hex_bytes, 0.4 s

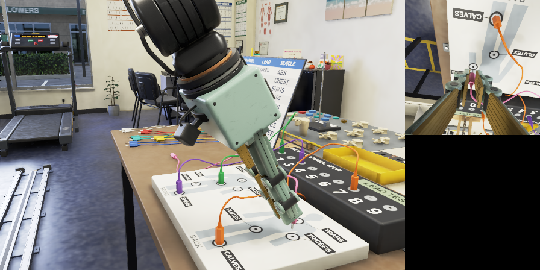R 130 248 499, 48 86 18, -34 0 94, 12. Base. Camera 1117, 0 25 97, 100 0 0

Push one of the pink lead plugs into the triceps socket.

82080885B800800800FF3800800800
